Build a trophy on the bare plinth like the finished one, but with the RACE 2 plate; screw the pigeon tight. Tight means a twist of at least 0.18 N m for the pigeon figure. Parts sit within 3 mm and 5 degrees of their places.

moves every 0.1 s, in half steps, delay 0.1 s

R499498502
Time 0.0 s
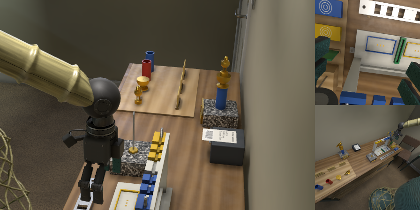C528 R474677484501600500527500596112e371560468

R499494502500502500500
R500484500500506500500
R500470500500512500500
R499458502500520500500
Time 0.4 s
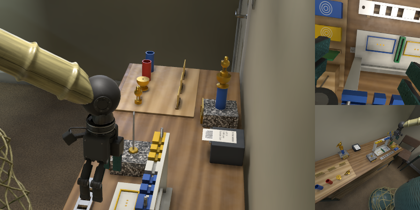C528 R474674484501600500530500595112e370560468

R499452502499522502500
R501450503499524502500
R501458503500520500500
R500470500500514500500
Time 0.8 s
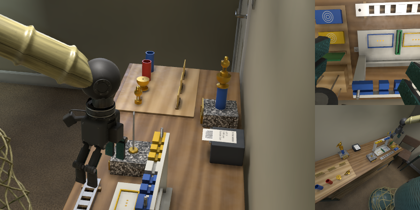C528 R474664484500600500546500589112e367555470

R500484500
hold
R501498503
hold
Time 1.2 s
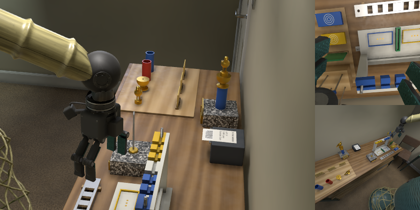C528 R474661484500600500550500587112e366553470

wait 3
R499498502
Re502492505
hold
hold
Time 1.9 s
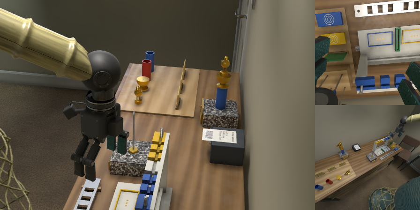C528 R474661484500600500550500587112e366552471

hold
B500500501
B500500508
B500500520
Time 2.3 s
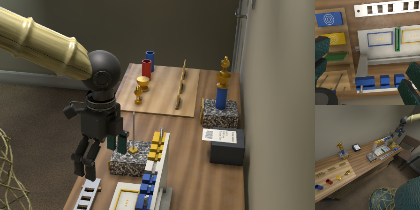C528 R474661484500600500549500587112e367552471

R504500506 B500500534
B500500546
R504500506 B500500556
B500500564
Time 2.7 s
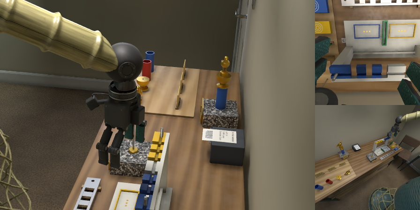C528 R488661500500600500541500591112e382552476

R500498504 B500500570
B500500574
B500500575
B500500572
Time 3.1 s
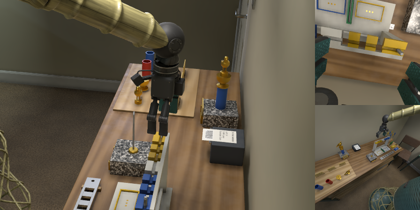C528 R513661539500600500521500598112e414552493

B500500566
B500500559
R498498499 B500500549
B500500538
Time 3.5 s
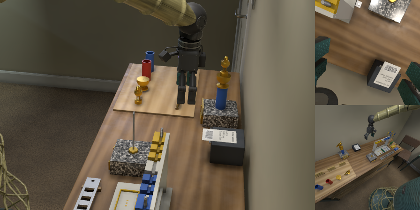C528 R528661580500600500501500600112e441552516

R497498497 B500500526
B500500512
R498498495
hold
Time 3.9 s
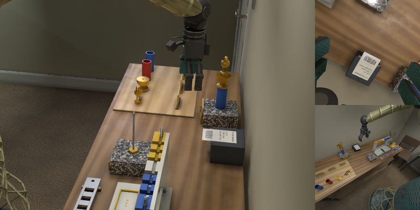C528 R531661597500600500492500600112e450552526

hold
hold
hold
hold
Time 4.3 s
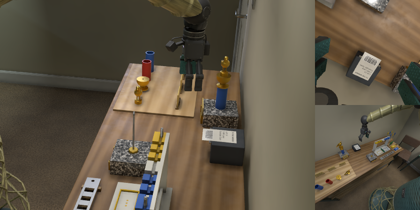C528 R531661597500600500492500600112e450552525

R497502514500502500460
R494506532500504500460
R488510560500506500460
R483512583500508500467
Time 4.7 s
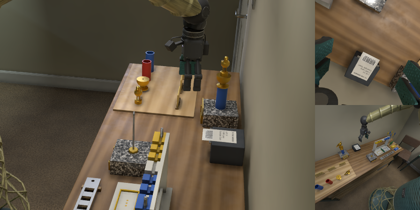C528 R531662599500600500494500600096e451552528

R480516597500510500500e529484575
R479518605500512500500
R478518607500514500500
R479518605500516500500e525490587
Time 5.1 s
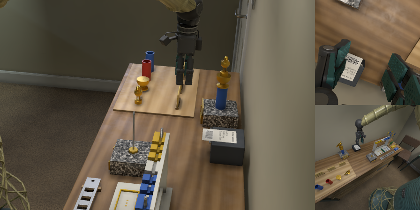C528 R527665620500600500501500600064e457549543

R480518604501516498500e521490590
R479518605501516498500e520496587
R479518605502516501500e520500589
R480518604502516501500e517502590
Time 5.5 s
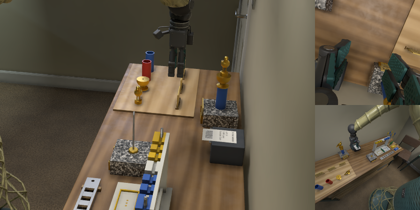C528 R522670643500600499514501599064e462547563

R480518604500518500500e514504591
R479518605501518498500e511506594
R481518606501518498500e507508593
R479518605502518501500e505512594
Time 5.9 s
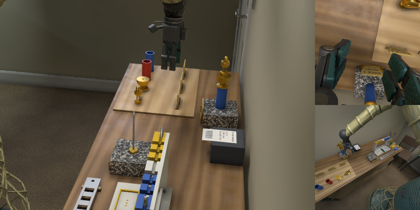C528 R518674666500600499527501596064e465548584

R480520604502518501500
R480520604501518498500
R479520605501518498500e494518594
R479516605501518498500e492520593
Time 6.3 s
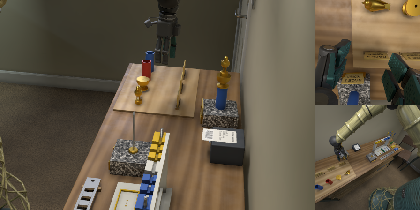C528 R514678689500600500540500592064e466551605

R480518604500518500500e492528589
R480518604502518501500e487528589
R480520604502516501500
R481518606501516498500
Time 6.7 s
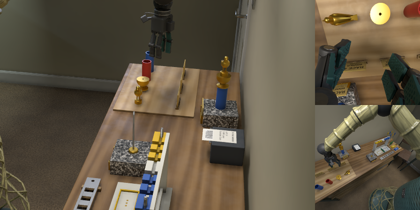C528 R509682713499600500553501585064e464557625

R479520605501516498500
R479518605501516498500e490554571
R480520604501514498500e491562569
R480520604501514498500e494572562
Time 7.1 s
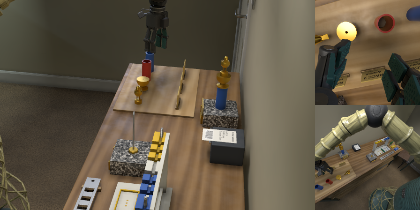C528 R505686736500600499563501578064e461568643

R480518604503514499500e497582559
R482518598503512499500e490580560
R486516582501508498500e484570554
R488512566501506498500e485562544
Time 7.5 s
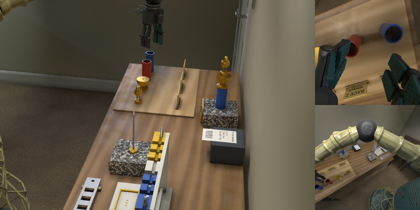C528 R501691759500600500571501571064e459585657

R492508544503506499500e491542529
R495504524
R498500512
R499500504500500500500
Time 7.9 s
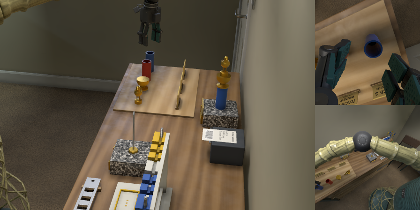C528 R499693769500600500574500568064e456595665

hold
hold
hold
hold
R502510501
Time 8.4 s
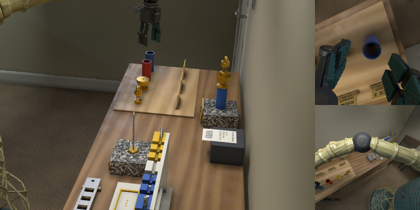C528 R498693770500600500574500568064e456595665

R503524503
R504546506
R503562508
R502566507
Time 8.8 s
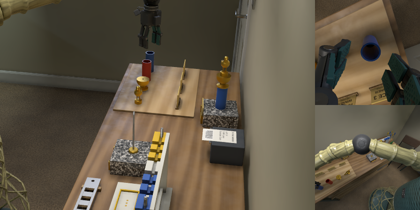C528 R499698770500600500574500568064e455600667

R500556504
R501540503
R500524500
R500512500
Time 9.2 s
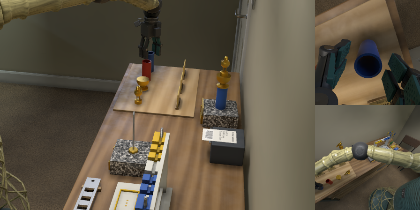C528 R500710772500600500574500568064e454610669

R498504499
hold
R500498500500500500466
hold
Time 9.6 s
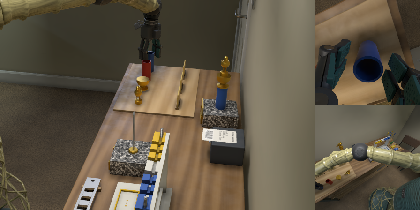C528 R500712772500600500574500568064e454611669

R500500500
hold
hold
hold
hold
